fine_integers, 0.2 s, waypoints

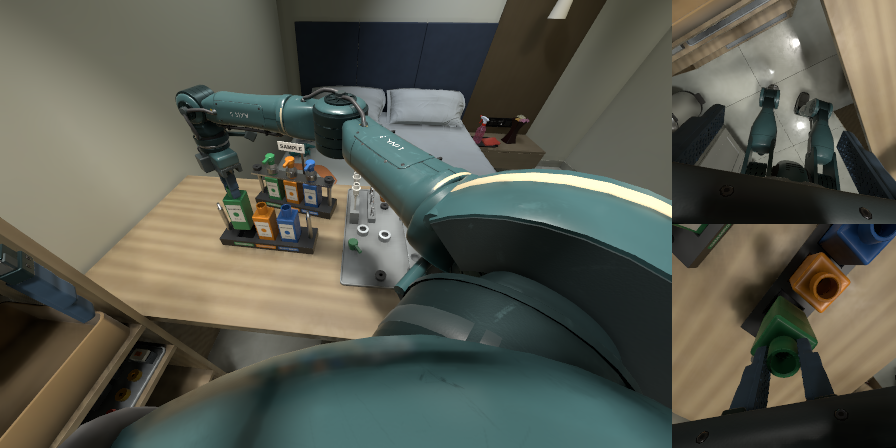R 622 -205 189, 0 1 -100, -100 0 0, 27. L 334 112 331, 0 0 -100, 0 -100 0, 110. Base. Head -45 45. Camera 87 -58 545, 50 -50 -71, -71 -71 0
62181,-20533,18901,-22161,22128,79,2672,33434,11201,33060,31400,2,27,11000,0,0,0,-7864,7840

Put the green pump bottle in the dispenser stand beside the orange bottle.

62178,-20557,18121,-22175,22126,35,2468,33443,11212,32982,31396,4,26,11000,13,7,1,-7841,7840
